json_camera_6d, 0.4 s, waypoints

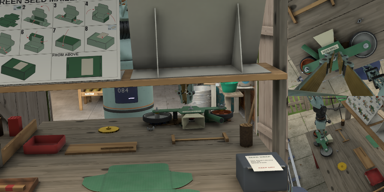R 184 8 1846, 6 98 20, -85 -6 53, 15. Camera 1363, -5 -98 -21
{"arm": {"position": [0.184, 0.008, 1.846], "rotation": [-0.528, 0.202, -0.825, -0.847, -0.060, 0.528], "gripper": 0.015}}

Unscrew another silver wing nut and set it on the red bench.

{"arm": {"position": [0.120, 0.035, 1.785], "rotation": [-0.772, 0.173, -0.611, -0.632, -0.123, 0.765], "gripper": 0.001}}
